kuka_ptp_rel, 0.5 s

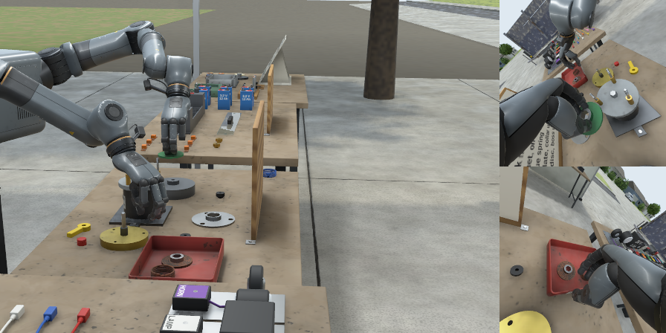R joints 105 56 -121 90 70 -43 85, 723 -220 113, 1 0 -100, 97 -26 1, 30, tips 17 23 123, 26 70 124, 6 70 124, -13 40 67. L joints 98 66 -91 104 114 -43 -14, 602 75 178, 1 0 -100, -44 90 0, 19, tips 16 -30 123, 25 -66 125, 6 -64 124, -14 -43 56. Torso joints 543. Base. Camera 1490 -1343 591, -40 87 -27, 91 42 1

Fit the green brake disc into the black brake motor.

R: PTP_REL {A1 0.07, A2 -0.05, A3 0.02, A4 -0.02, A5 0.08, A6 -0.08, A7 -0.05}
R: GRIP(30.2)
L: PTP_REL {A1 6.08, A2 -1.99, A3 -1.01, A4 9.33, A5 -7.99, A6 1.95, A7 18.14}
L: GRIP(4.2)
